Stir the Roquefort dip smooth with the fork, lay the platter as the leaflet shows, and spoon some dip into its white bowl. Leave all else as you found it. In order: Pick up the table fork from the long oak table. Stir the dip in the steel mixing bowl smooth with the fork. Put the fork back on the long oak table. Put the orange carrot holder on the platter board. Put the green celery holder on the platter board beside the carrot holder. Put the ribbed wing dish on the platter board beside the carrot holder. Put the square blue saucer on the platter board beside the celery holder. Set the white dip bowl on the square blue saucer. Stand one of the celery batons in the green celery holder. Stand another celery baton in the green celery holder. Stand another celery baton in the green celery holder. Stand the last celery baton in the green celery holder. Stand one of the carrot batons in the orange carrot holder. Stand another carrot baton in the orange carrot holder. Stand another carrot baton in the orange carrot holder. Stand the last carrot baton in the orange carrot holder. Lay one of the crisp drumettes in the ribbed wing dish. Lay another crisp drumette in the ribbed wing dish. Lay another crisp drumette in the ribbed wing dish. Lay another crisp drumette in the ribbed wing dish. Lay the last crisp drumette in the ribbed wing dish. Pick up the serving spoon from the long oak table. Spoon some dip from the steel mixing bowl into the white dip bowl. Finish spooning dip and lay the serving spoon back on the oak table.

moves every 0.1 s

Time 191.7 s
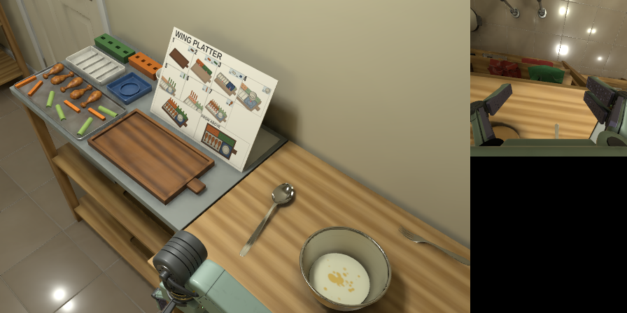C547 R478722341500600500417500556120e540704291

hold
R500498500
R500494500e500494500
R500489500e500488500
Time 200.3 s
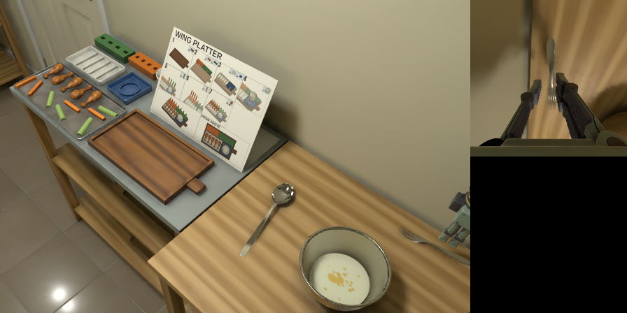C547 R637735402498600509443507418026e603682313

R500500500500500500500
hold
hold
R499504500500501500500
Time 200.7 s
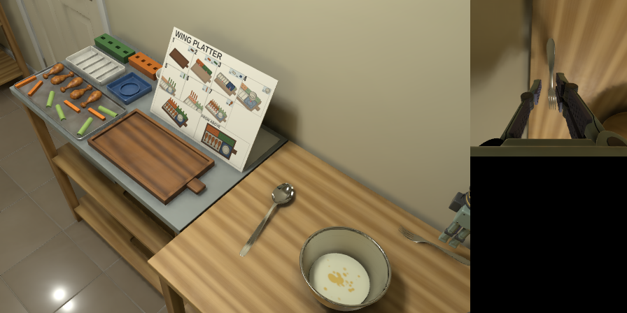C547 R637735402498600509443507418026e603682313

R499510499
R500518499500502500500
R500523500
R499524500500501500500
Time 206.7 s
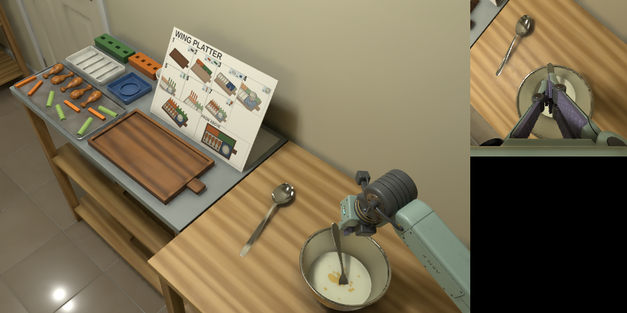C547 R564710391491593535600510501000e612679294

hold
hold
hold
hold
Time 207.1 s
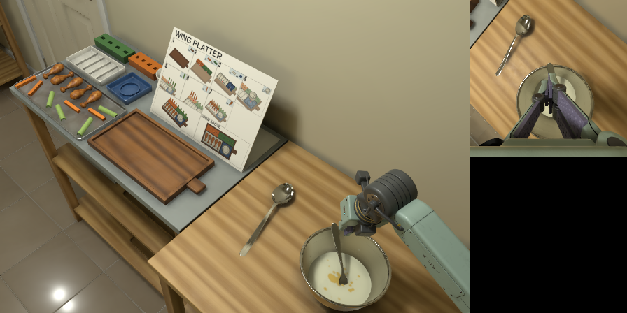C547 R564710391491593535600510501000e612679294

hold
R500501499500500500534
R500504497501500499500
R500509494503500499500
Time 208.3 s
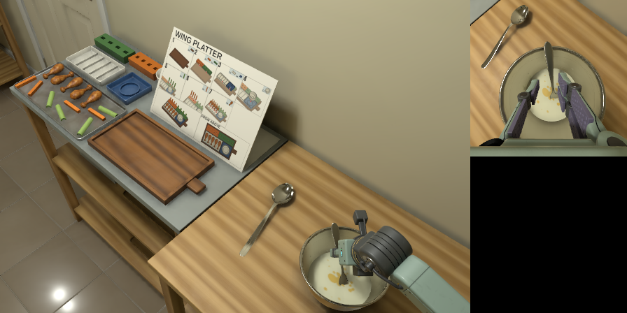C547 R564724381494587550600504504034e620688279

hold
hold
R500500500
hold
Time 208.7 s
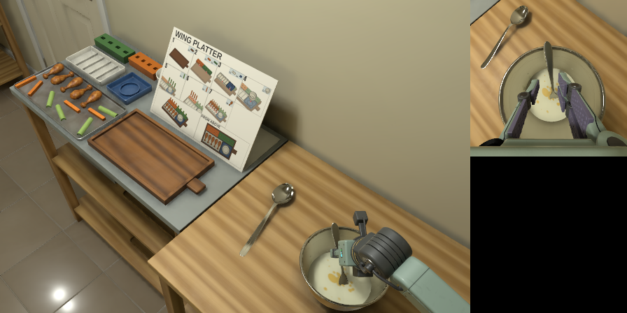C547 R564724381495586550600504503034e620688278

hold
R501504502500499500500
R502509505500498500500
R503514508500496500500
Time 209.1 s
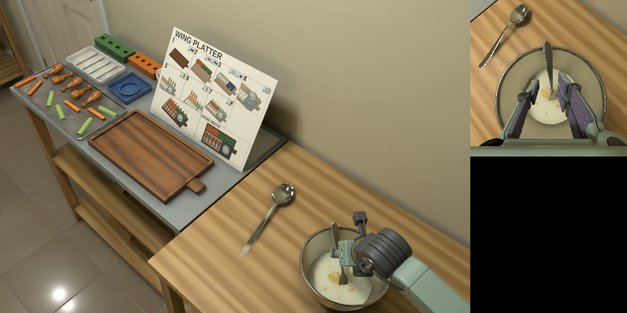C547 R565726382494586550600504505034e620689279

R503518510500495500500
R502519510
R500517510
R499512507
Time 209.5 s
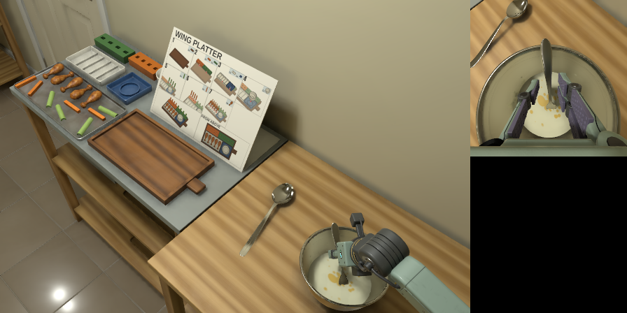C547 R565734387492586550599504509034e620693282

R499508504
hold
R500501501
hold
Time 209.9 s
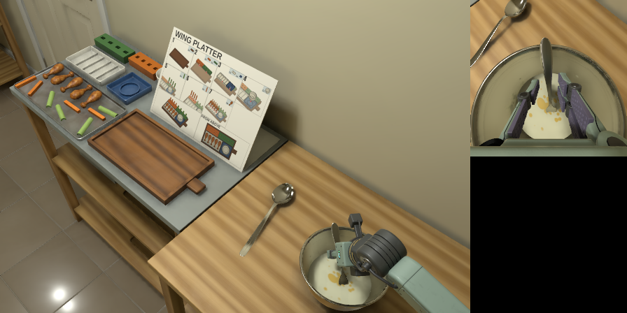C547 R565735387492586550599504509034e620694283

R500500500
R500500500500499501466
hold
R500500500500500500500
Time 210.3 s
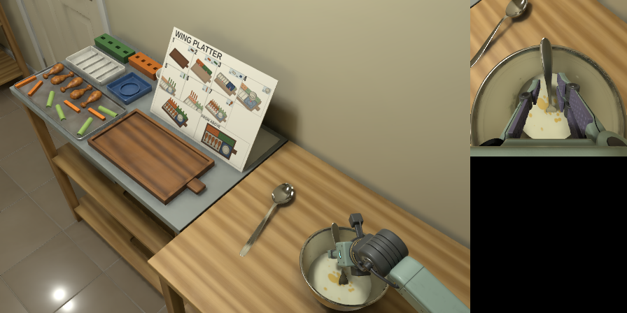C547 R565735388491586550599505510027e620695282

hold
hold
hold
hold
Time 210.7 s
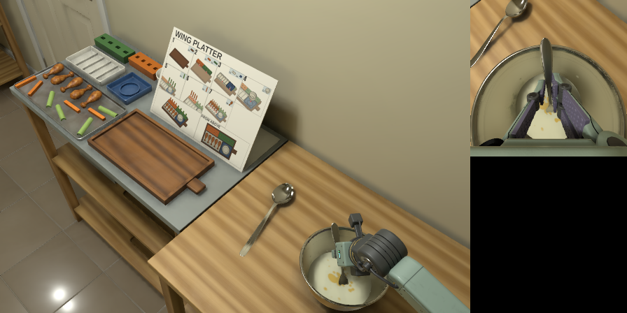C547 R565735387491586550599505510011e620695282

hold
hold
hold
hold
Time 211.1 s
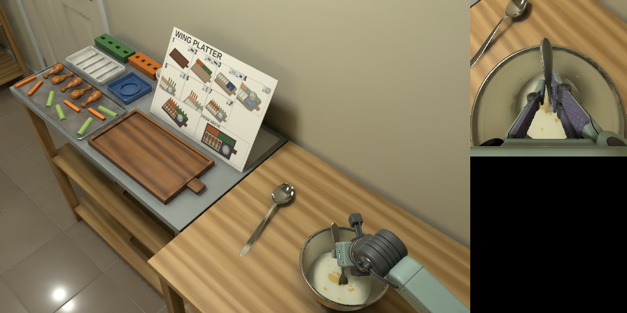C547 R565735387491586550599505510011e620695282

R499497500502500500500
R499493499506501500500
R498488499511502501500
R497484500515502502500
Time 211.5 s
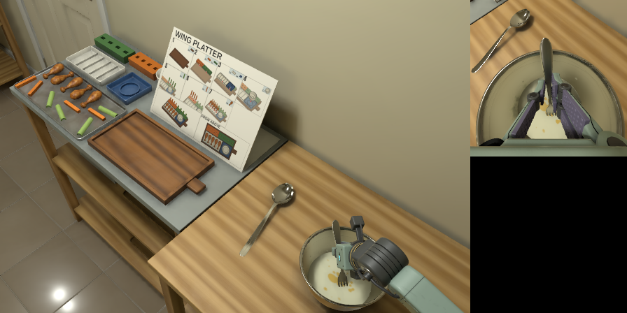C547 R564732387491580559600505508011e621696279

R498483500519501502500
R499485500523501503500
R500488500523500503500
R500491499520500503500
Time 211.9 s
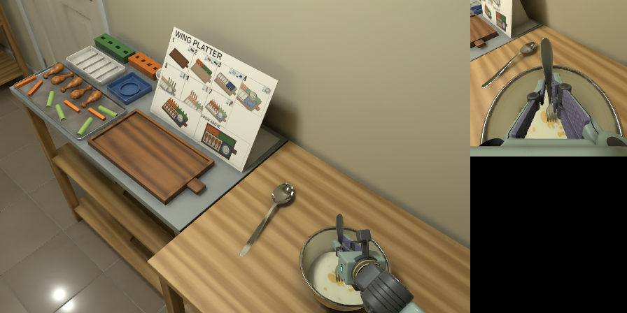C547 R564726387489557581599506509011e624706268

R499494499516500502500
R499496499513500501500
R500498500508500501500
R500499500505500501500
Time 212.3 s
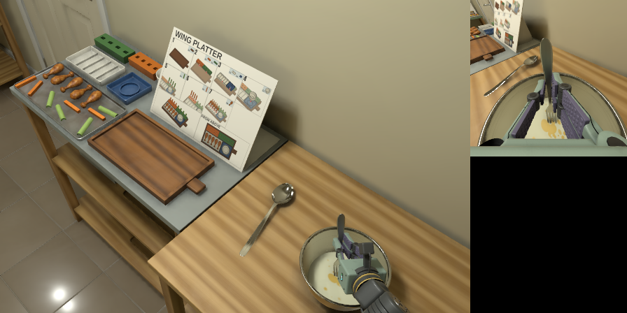C547 R564724387488543590599507510011e624719262

hold
R500500500501500500500
hold
hold
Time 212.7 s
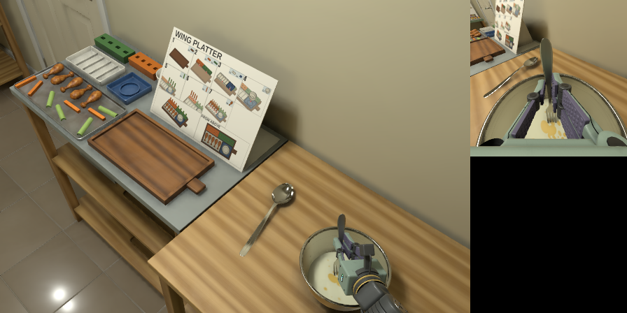C547 R564724387488541590599506510011e623721261

hold
R493500493
R485500490
R478500502
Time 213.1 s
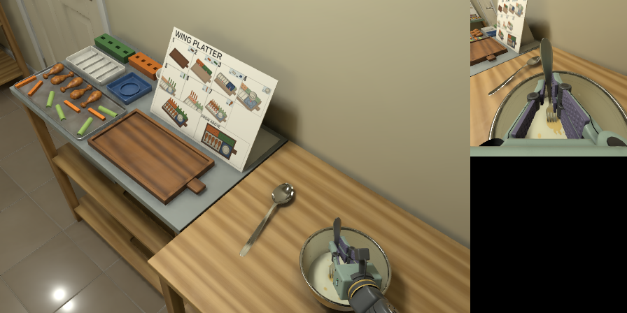C547 R560724384488541590599506510011e623721261

R478500518
R496501529
R518500528e499495512
R534499516e502494488
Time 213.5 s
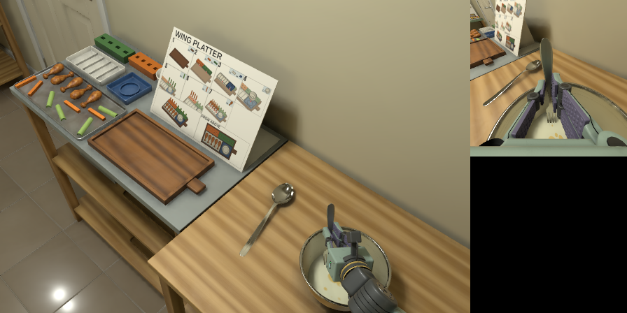C547 R560724396488542590599506510011e623721272

R540499500e503495470
R535500481e501497459
R523500468e499498454
R505500462
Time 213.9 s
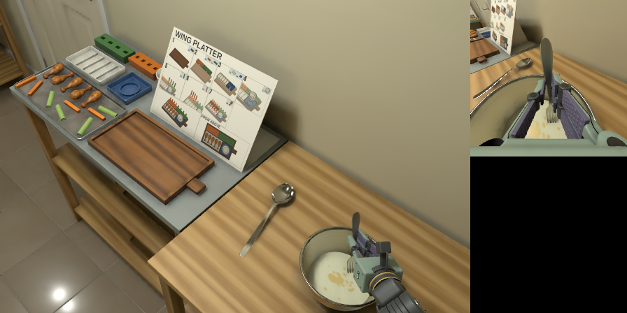C547 R573724387488541590599506510011e623719257

R487500464
R471500476
R462500491
R463500510e504499540
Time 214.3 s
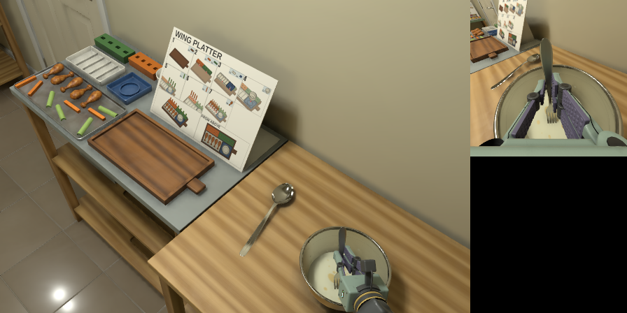C547 R561724379488541590599506510011e623722253

R470500525e503497550
R487500536e500496546
R504500538
R522500531
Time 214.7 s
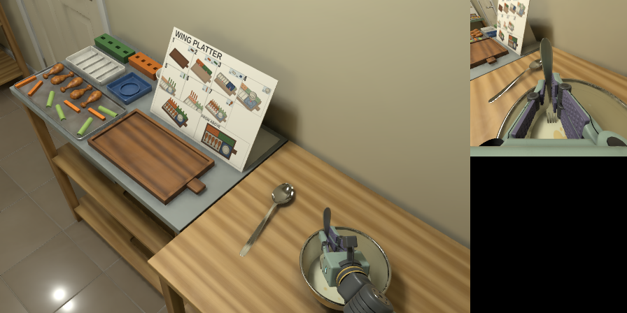C547 R557724393488542590599507510011e623720272

R535500517
R539499499e503495470
R535499482
R522499468
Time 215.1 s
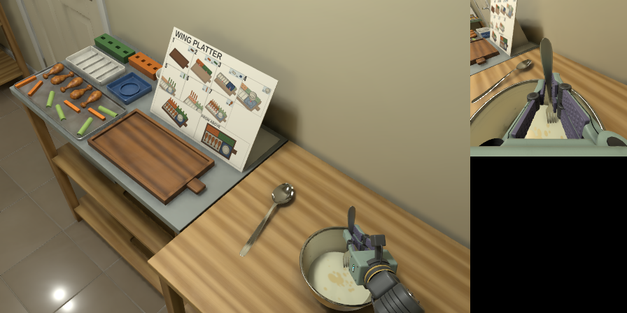C547 R572724391488541590599506510011e623719262

R506500462
R486500464
R471500474e498503493
R463500492e502501519
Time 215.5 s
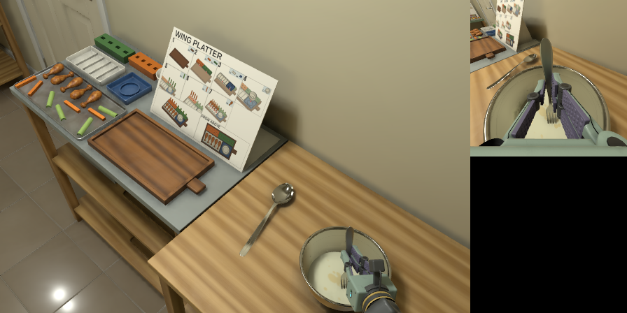C547 R565724378488541590599506510011e622721250

R461500510e505500540
R470501526
R485501536
R505500537
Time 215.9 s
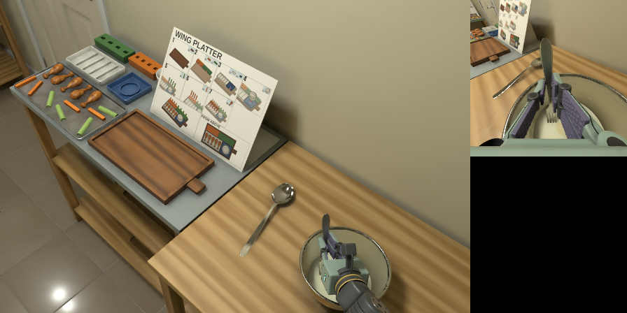C547 R555724389488542590599506510011e623721269

R522499532e499496512
R536499517e502494487
R540499500
R536500481
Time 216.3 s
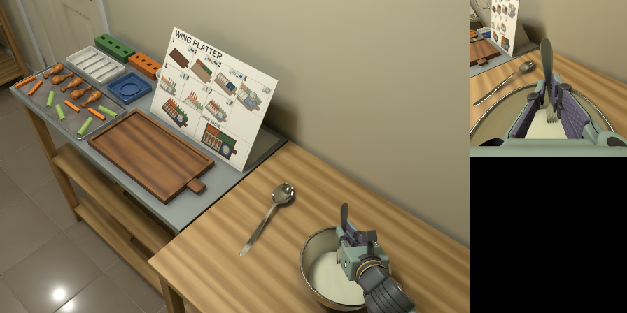C547 R569724394488541590599506510011e623719267

R524500468
R504500462e497500458
R487500464e496500471
R471500476e499503494
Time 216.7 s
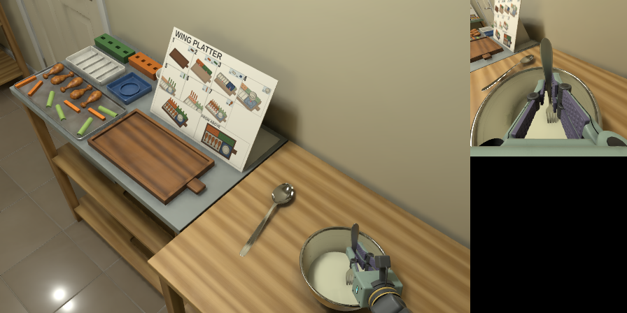C547 R569724379489541590599506510011e623719249

R462500491e502504519
R462500511e504502542
R470500526e502500553
R487500535e500498545
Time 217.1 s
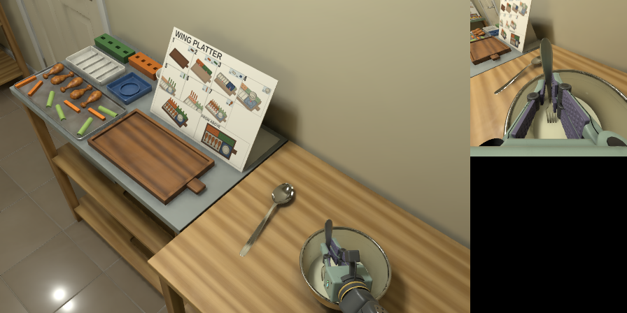C547 R555724385488542590599506510011e623720264

R504500537e499497530
R522499531
R535500518
R540500499
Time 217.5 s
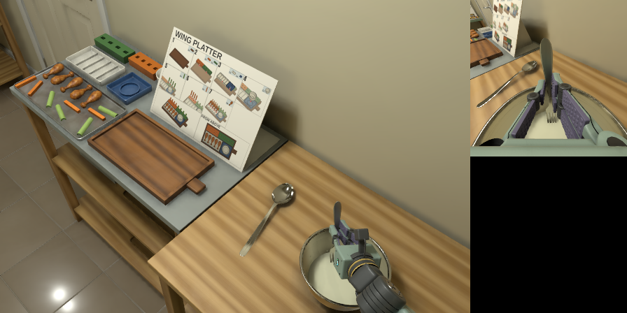C547 R565724396488542590599507510011e623719270

R536499481
R523499468e499496454
R505500462e497496457
R485500465
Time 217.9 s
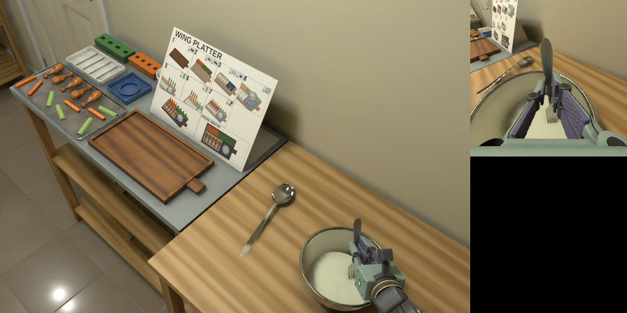C547 R572724382488541590599506510011e623718252

R471500474
R463500492
R462500510
R471500526e502498552
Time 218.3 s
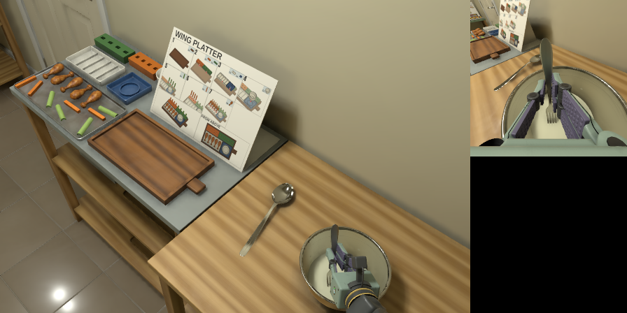C547 R557724381488541590599506510011e623721258

R485500536e501496546
R505500537e499496530
R522500532e499497512
R534500516e501497489
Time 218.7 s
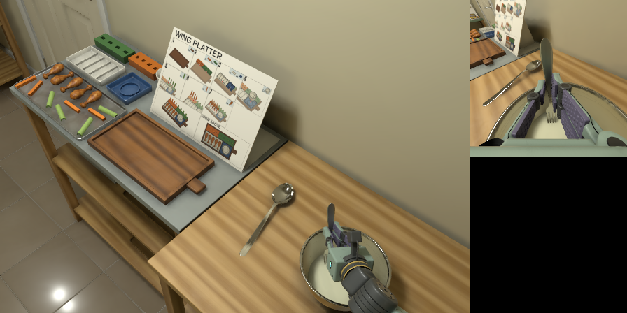C547 R561724396488542590599507510011e623718272

R540500500e502496472
R535499481e501497459
R524499468e499498453
R504500462e497501457
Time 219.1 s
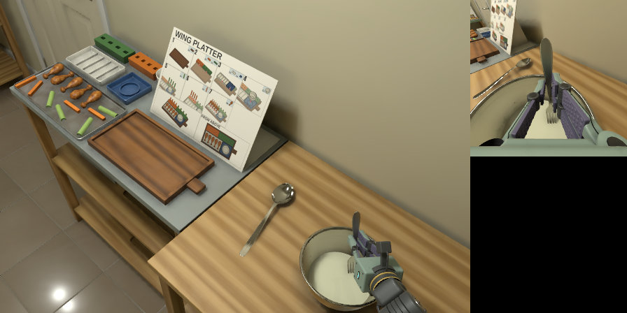C547 R573724386488541590599506510011e623717256

R486500464e497503469
R471500477
R462501491
R462500510
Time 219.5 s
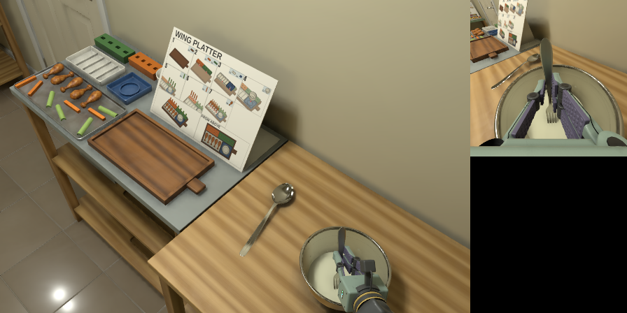C547 R560724378488541590599506510011e623720252

R471500526e502499552
R487500536e500496546
R503500538e499497532
R522500530e500497509
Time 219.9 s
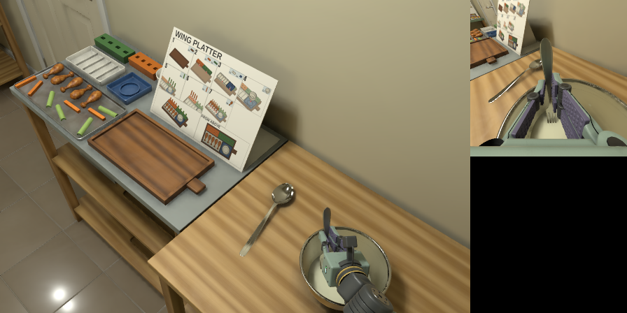C547 R557724393488542590599506510011e623719271

R535500518
R540499499
R534500482
R513500473e500498464
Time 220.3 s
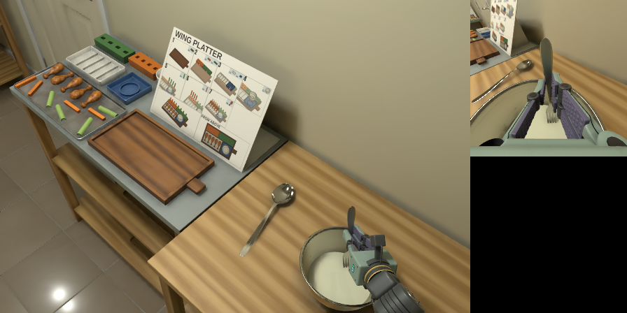C547 R572724391488541590599507510011e624718261

R491500473
R480500486
R480500501
R488500506
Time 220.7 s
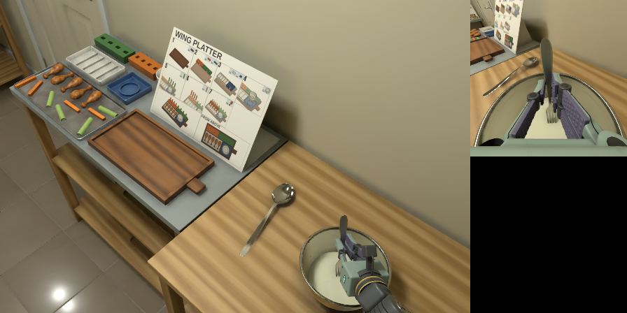C547 R564724387488541590599506510011e623718259

hold
hold
hold
hold
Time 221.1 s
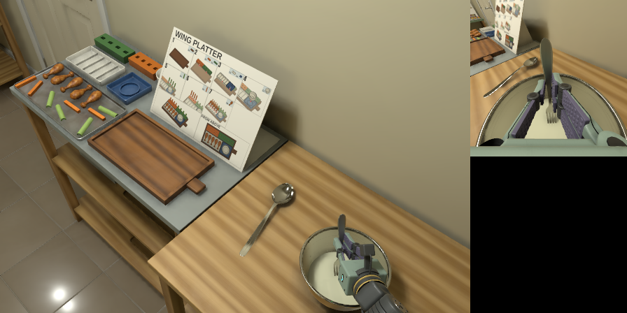C547 R564724387488541590599506510011e624718260

R499491500
R500479500
R500464500498500500500e502466505
R500456501495500500500e501454507
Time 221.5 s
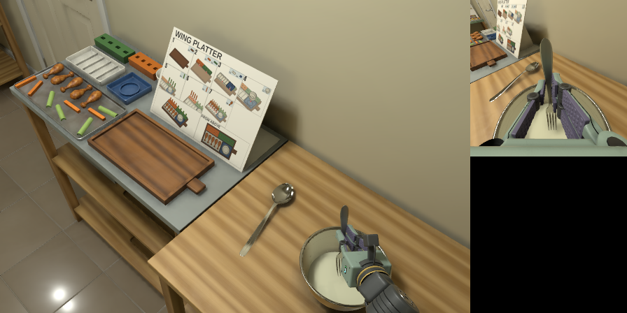C547 R564713387488543589599507510011e624711262

R500467504487500499500e497444516
R500486506478500499500
R499500508471500498500
R498506507468500497500
